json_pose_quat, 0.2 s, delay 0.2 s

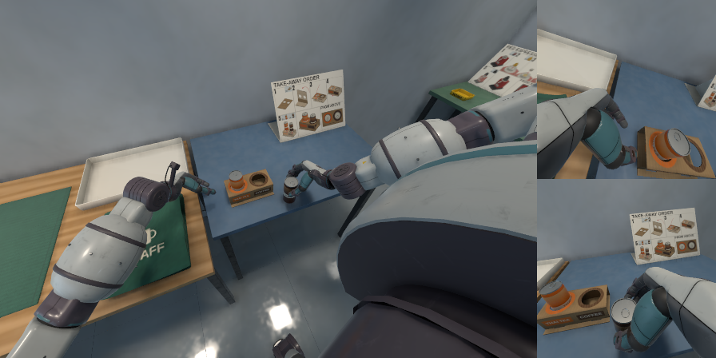R 452 -427 94, 37 44 -81, 75 -66 -1, 67, tips 21 15 153, 30 102 155, 6 103 154. L 642 -159 97, -24 -69 -68, -95 2 31, 25, tips 21 -26 153, 22 -90 155, 9 -54 93. Base. Head -38 50. Camera 121 -48 719, 50 -40 -77, -62 -79 0
{"right": {"position": [0.452, -0.427, 0.094], "rotation": [0.131, -0.867, -0.394, -0.275], "gripper": 0.067, "thumb": [0.021, 0.015, 0.153], "index": [0.030, 0.102, 0.155], "middle": [0.006, 0.103, 0.154]}, "left": {"position": [0.642, -0.159, 0.097], "rotation": [0.368, 0.683, -0.612, 0.156], "gripper": 0.025, "thumb": [0.021, -0.026, 0.153], "index": [0.022, -0.090, 0.155], "middle": [0.009, -0.054, 0.093]}, "base": [0.000, 0.000, 0.000], "head": [-0.668, 0.872]}

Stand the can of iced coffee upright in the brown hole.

{"right": {"position": [0.453, -0.426, 0.093], "rotation": [0.130, -0.869, -0.391, -0.275], "gripper": 0.065, "thumb": [0.021, 0.018, 0.153], "index": [0.030, 0.099, 0.155], "middle": [0.006, 0.101, 0.154]}, "left": {"index": [0.022, -0.090, 0.154]}}
